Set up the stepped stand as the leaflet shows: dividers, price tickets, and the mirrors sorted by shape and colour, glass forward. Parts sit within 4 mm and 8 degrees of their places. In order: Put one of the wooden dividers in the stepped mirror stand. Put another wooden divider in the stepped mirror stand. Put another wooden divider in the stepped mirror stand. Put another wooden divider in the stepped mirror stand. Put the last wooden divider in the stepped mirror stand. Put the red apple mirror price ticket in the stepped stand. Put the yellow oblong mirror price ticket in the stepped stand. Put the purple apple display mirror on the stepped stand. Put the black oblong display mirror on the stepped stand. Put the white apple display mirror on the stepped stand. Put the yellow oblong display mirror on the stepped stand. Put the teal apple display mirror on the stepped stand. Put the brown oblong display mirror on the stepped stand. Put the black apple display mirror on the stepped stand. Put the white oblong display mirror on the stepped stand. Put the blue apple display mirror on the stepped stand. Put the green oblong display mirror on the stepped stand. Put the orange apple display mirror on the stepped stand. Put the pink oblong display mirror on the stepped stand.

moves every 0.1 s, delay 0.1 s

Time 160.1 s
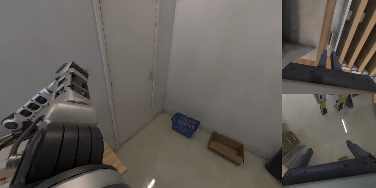C525 R575543245500600500442500581110e600501179 L379618324500600500427500569014e436521336 E555525

L525497526
L518498519
L510499510
hold
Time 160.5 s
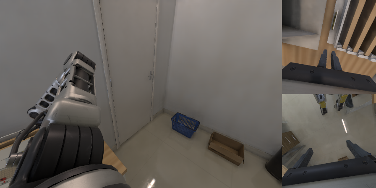C525 R575543245500600500442500581110e600501179 L389616335500600500427500569014e444514338 E555525

hold
hold
hold
B499500501
B494500511
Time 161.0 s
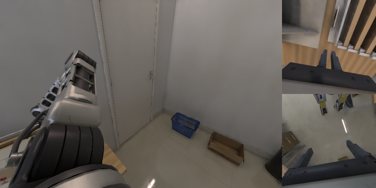C525 R575543245500600500442500581110e600501179 L390616336500600500427500569014e445514338 E555525

B486500527
B480499539
R497499500 L497501499 B480499538
L499500499 B486500525
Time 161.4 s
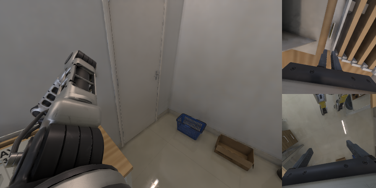C525 R575543245500600500442500581110e600501179 L390616336500600500427500569014e445514338 E555525

L502499501 B494500509
R503501500 B494500501
L502500501 B488500502
B479500506
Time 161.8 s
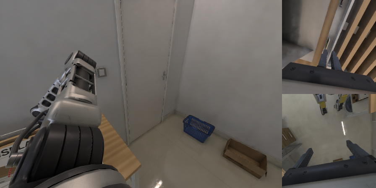C525 R575543245500600500442500581110e600501179 L390616336500600500427500569014e444514337 E555525

B472500508
B465500510
R500500500 B458499512
B452499514
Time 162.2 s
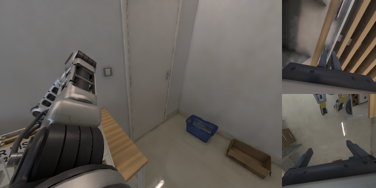C525 R575543245500600500442500581110e600501179 L390616336500600500427500569014e445514338 E555525

B447499515
B443499516
B438499518
B435499519
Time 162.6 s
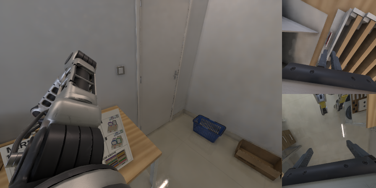C525 R575543245500600500442500581110e600501179 L390616336500600500427500569014e445514338 E555525

B432499519
L499500500 B429499520
R500500500 B427499521
L499500499 B427499521
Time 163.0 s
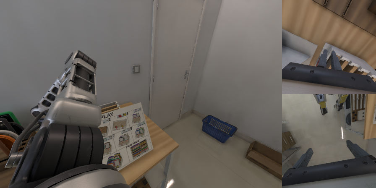C525 R575543245500600500442500581110e600501179 L390616336500600500427500569014e444514338 E555525

B428498521
B428498521
B429499520
B431499519
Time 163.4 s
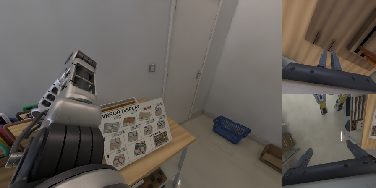C525 R575543245500600500442500581110e600501179 L390616336500600500427500569014e445514338 E555525

B434499519
B438499518
B442499517
L501500501 B447499515
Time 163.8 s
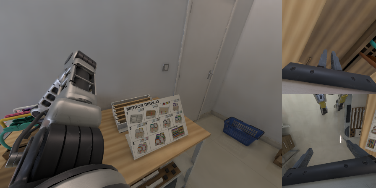C525 R575543245500600500442500581110e600501179 L390616336500600500427500569014e445514338 E555525

B452499514
B458500512
B465500510
B472500508
